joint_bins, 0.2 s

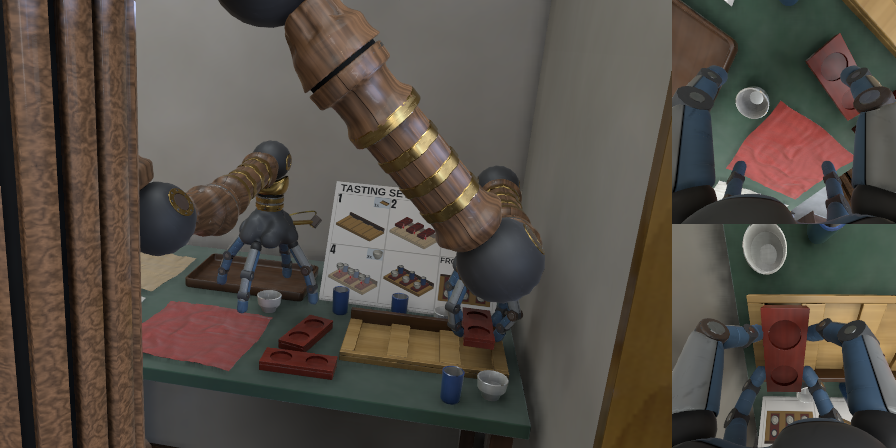R joints -106 -43 97 91 42 -95 -46, 620 -479 83, 0 0 -100, 56 83 0, 79, tips 0 -49 179, 50 2 178, 2 49 178, -49 -1 178. L joints -80 39 82 93 -39 -97 84, 587 -23 82, 0 0 -100, 0 -100 0, 195, tips 0 110 179, 110 0 179, 0 -110 179, -110 0 179. Torso joints 509. Base. Camera -587 -576 617, 91 31 -28, 34 -94 6

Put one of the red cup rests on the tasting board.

127 128 128 126 128 130 127 83 128 128 128 128 128 128 128 128 128 128 128 128 128 128 128 128 128 128 128 255 128 128 128 128 128 128 128 128 128 128 128 128 128 128 128 128
